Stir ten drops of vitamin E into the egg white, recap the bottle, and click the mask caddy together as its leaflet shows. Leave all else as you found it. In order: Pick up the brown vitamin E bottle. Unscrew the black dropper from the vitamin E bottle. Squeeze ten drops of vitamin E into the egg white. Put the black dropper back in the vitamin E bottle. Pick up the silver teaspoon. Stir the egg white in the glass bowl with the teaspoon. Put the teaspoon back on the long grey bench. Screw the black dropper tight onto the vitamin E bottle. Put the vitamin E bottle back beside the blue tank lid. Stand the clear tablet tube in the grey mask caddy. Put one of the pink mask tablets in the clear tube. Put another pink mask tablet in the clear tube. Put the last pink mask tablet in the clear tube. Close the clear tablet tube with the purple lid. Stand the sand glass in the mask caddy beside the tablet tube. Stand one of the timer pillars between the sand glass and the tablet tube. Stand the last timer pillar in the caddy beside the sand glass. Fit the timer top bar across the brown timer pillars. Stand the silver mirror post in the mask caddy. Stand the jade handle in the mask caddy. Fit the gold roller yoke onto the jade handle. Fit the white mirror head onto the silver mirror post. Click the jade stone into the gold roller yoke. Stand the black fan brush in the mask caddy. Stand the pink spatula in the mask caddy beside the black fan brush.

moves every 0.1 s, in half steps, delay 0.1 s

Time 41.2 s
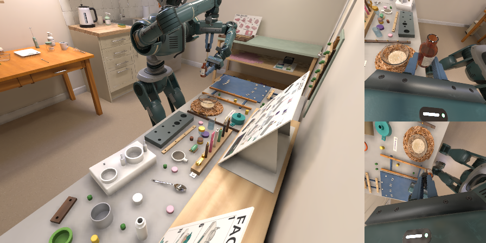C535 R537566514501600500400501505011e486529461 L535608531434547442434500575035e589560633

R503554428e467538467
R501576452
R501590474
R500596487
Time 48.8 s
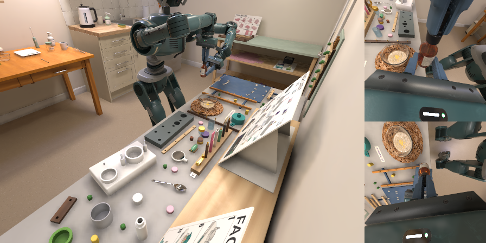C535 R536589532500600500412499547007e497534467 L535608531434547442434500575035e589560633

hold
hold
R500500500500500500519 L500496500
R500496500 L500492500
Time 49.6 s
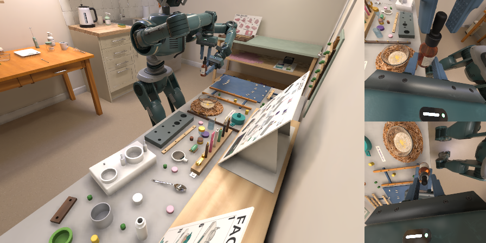C535 R536585531500600500412500547035e497532467 L535607531434547442434500575035e589560633

R481478455500540500500
R468506429498562501500
R462520413498574501500e420504448
R462522411498576501500e414504452
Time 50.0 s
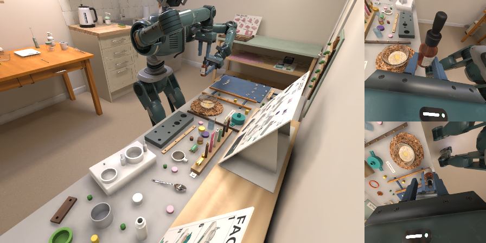C535 R532580522500600500429500571041e487530461 L535607531434547442434500575035e589560633

R461520412498576501500
R461520412500576500500
R461522409498578501500
R462522411498578501500
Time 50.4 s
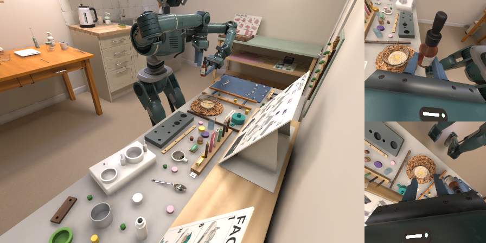C535 R523585502500600501481499598041e467533451 L535607531434547442434500575035e589560633

R462520411498578501500
R462520411498576501500
R462522411498576501500e421524495
R461522412498576501500
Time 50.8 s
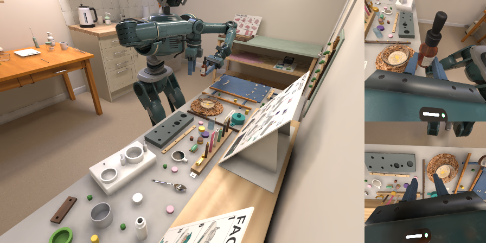C535 R514590482500600501540499592041e447540447 L535607531434547442434500575035e589560633

R461520412498576501500
R462520411498576501500
R462522411498578501500
R462522411498578501500
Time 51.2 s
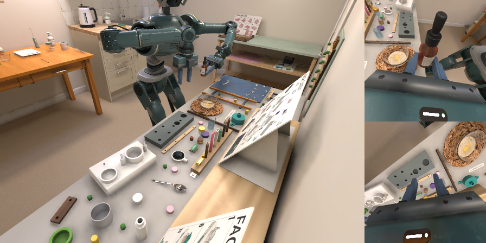C535 R506594462500600501584500554041e432546447 L535607531434547442434500575035e589560633

R462520411498576501500
R462522411498576501500
R462522411498576501500
R462520411498576501500
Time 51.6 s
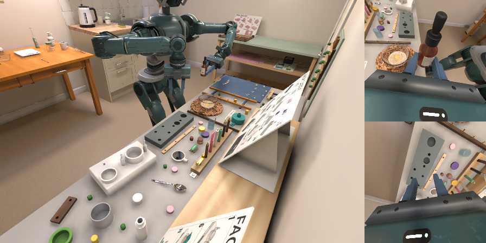C535 R496600439500600501599500489041e421553450 L535607531434547442434500575035e589560633

R461520412498576501500
R462522411497578500500e491502504
R462522411498578501500
R462520411498576501500
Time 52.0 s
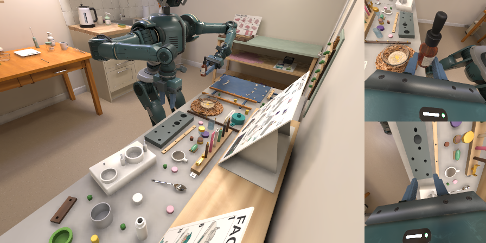C535 R488604422500600501580500440041e418555450 L535607531434547442434500575035e589559633

R462522411498576501500
R465520411498576501500
R465520411498576501500
R464520412498576501500
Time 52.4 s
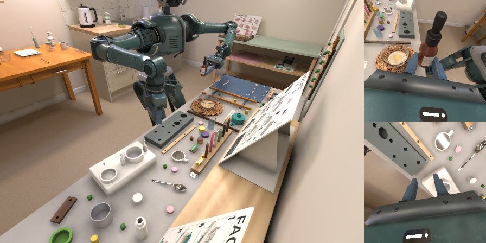C535 R479609402500600501533501405041e421554449 L535607531434547442434500575035e589559633

R467518420498568501500e543494487
R474516432497558500500e543494487
R483510450497542500500e535494493
R491508469498526501500e529498495
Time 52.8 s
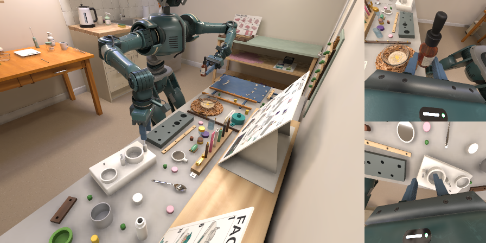C535 R471613384500600501480501402041e430554447 L535607531434547442434500575035e589559633

R498502484498512501500
hold
hold
hold
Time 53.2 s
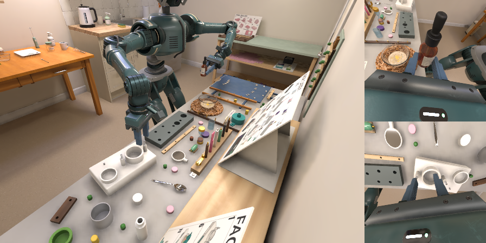C535 R470614380500600500468500405041e434553446 L535607531434547442434500575035e589559633

R500500500 B501499500
B508495500
B521488499
B534481499
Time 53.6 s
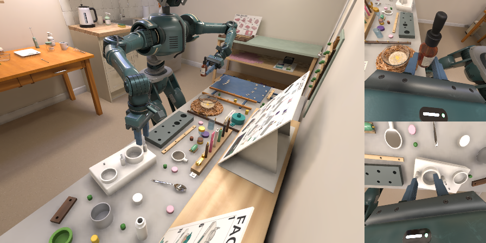C535 R470613378500600500468500405041e436553442 L535607529434547442434500575035e591559629

B542477499
B542476499
B535480499
B523487499
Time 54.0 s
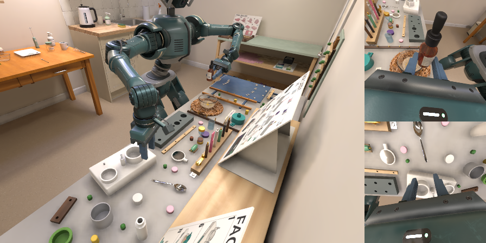C535 R478614361500600500468500405041e443553428 L544607512433547442435500576035e598559614

hold
hold
hold
hold
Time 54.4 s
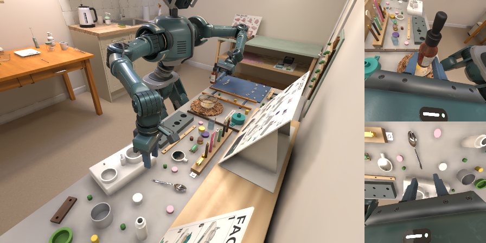C535 R481614355500600500468500405041e445553421 L547607506433547442435500576035e601559608

hold
hold
R500502500
R500512500
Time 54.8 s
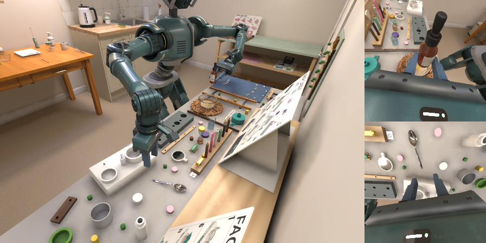C535 R481614356500600500468500405041e445553422 L546607506433547442435500576035e601559608

R498526501
R497552502
R498572504
R498574504
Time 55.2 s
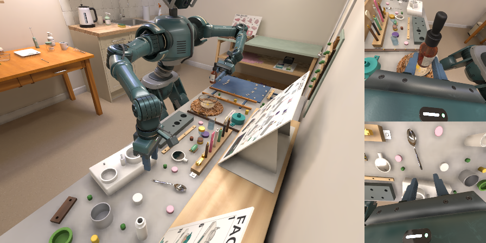C535 R480620356500600500468500405041e445555422 L546607506433547442435500576035e601559608

R498564501
R498548501
R498532501499500498500
R500514500
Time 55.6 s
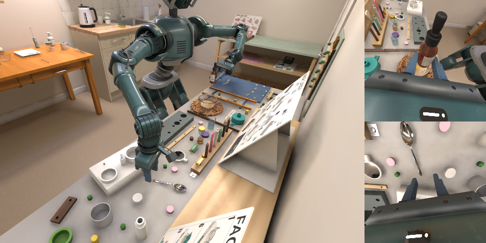C535 R480635356499600500468500405041e447560421 L546607506433547442435500576035e601559608

R500504500
hold
hold
hold
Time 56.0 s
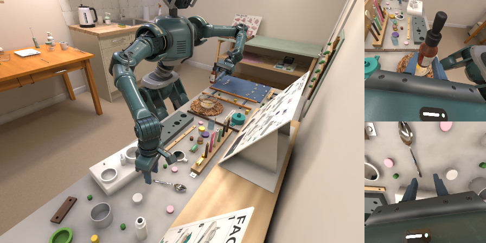C535 R480637356500600500468500405041e447561421 L546607506433547442435500576035e601559608

R510502503500498500486
R523508507
R536516511500494500500
R540526513501492502500
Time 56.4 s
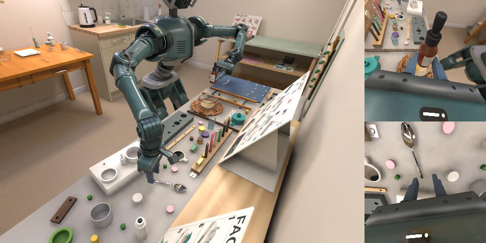C535 R483638357500600500469500405031e448561421 L546607506433547442435500576035e601559608

R526536508
R510542503
R501538502
R500528500
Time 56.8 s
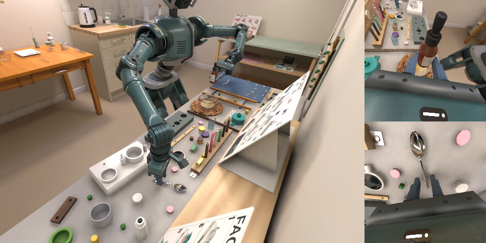C535 R488645359499600500472500404027e454564420 L546607506433547442435500576035e601559608

R500516500
hold
hold
R500504500500500500474
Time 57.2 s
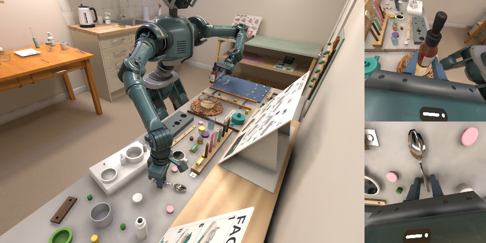C535 R488649359500600500472500404027e455566420 L546607506433547442435500576035e601559608

hold
hold
hold
hold
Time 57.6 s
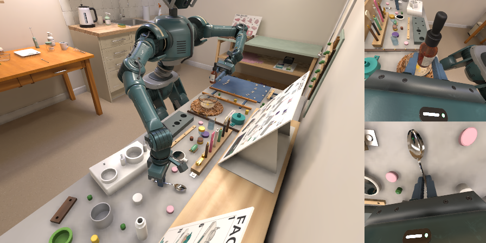C535 R488649359500600500472499404008e455566420 L546607506433547442435500576035e601559608

hold
hold
hold
R500486500 L512500499
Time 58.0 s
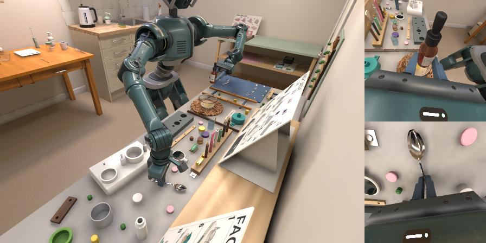C535 R488649359500600500472500404007e455566420 L546607506433547442435500576035e601559608

R500466500 L528500497
R500434500 L550498497
R500410500 L569500495
R500396500 L582500493
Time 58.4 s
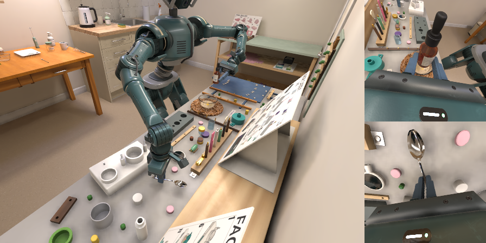C535 R488641359500600500472500404007e452563420 L553607505433547442435500576035e601560609

R501398502500498500500e480460503 L587500492
R505416516504486499500e481468505 L582500493
R511436534509470498500e481478505 L576498490
R516462548515446496500 L555500493
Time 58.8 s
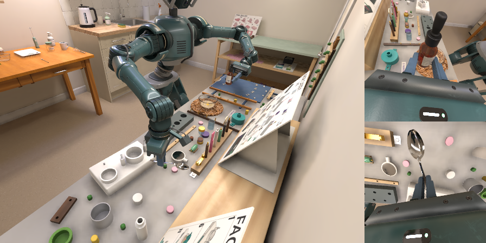C535 R489619360500600501477501403007e447554421 L571607503433547442435500576035e601563608

R520478560520424493500 L533500497
R523488570522416486500 L514500499
R524492577522414483500
R525494579521412479500
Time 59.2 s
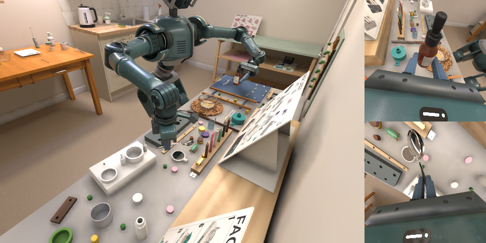C535 R493613373502599514529513405007e443553422 L580607502433547442435500576035e601563606

R526492578522414476500
R524492577521416471500
R525494579520416467500
R525494576521418464500e492502503
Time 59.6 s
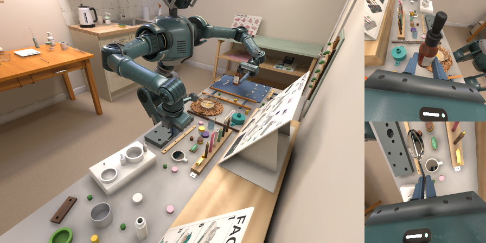C535 R499612391504595531583514447007e440555423 L580607502433547442435500576035e601563606

R525494576520420460500e494502502
R526494578519422455500e496504501
R524494577518422454500e496506501
R525494576518424451500e500506500
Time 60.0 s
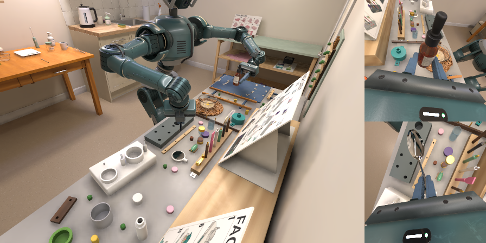C535 R505611408507588548599489507007e438556423 L580607502433547442435500576035e601563606

R525494576517428447500e500506500
R525494576518430444500
R525492576517432440500
R525492576516436438500
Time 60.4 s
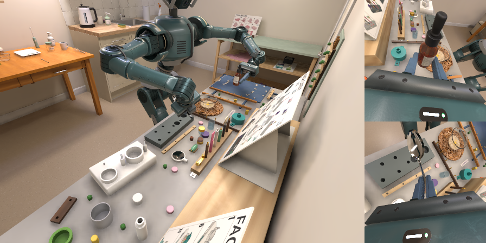C535 R511609425508578563569450553007e439557423 L580607502433547442435500576035e601563606

R524492575516438435500
R524492575515440431500
R525492576516442428500
R525492576514446426500
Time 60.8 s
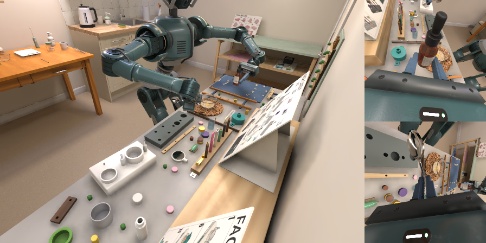C535 R517607444511563577497423564007e440560423 L580607502433547442435500576035e601563606

R524492575513450425500
R524492575514454422500
R526492573515456421500
R524492572514460419500e522512496
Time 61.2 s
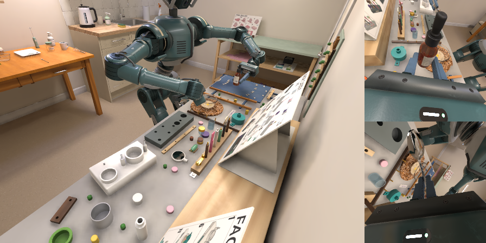C535 R522606459512551585440435547007e442563422 L580607502433547442435500576035e601563606

R523492570514466422500
R520492560511472432500
R516494548508478444500
R511496532505488461500
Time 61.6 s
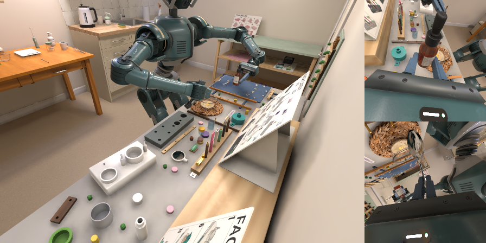C535 R527604475512536593404479521007e447567421 L580607502433547442435500576035e601563606

R505498519503494475500
R502498509502496489500
hold
hold
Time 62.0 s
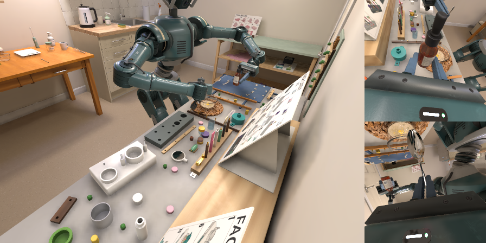C535 R529604480513530594401500514007e449569421 L580607502433547442435500576035e601563606

hold
R506500511
R514502525
R528502547
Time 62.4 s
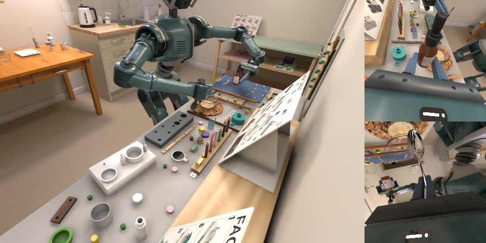C535 R530604480513530594401499514007e450569421 L580607502433547442435500576035e601563606

R540500565
R544500577
R545502579e564508502
R542510571
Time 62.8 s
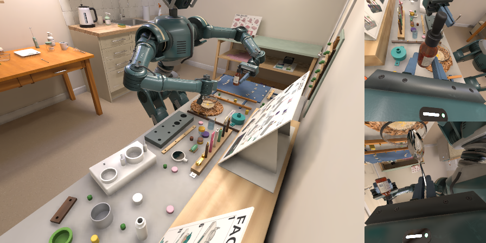C535 R537604494512531594401499513007e460572421 L580607502433547442435500576035e601563606

R534520557
R520536533
R507548512
R501552502
